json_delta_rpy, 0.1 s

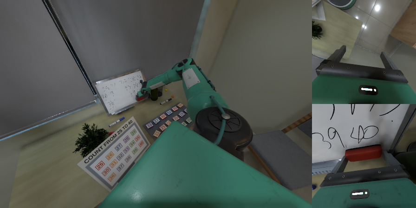R 701 -562 807, 48 -13 -87, -25 -97 0, 107. L 503 498 1304, 0 0 -100, 0 100 0, 110. Base. Head -50 45. Camera 105 -62 1484, 45 -54 -71, -77 -64 0

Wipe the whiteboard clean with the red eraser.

{"right": {"position": {"x": 6.9, "y": 15.1, "z": 5.0}, "grip": 0.82}, "left": {"position": {"x": 0.0, "y": -0.5, "z": 0.2}}}
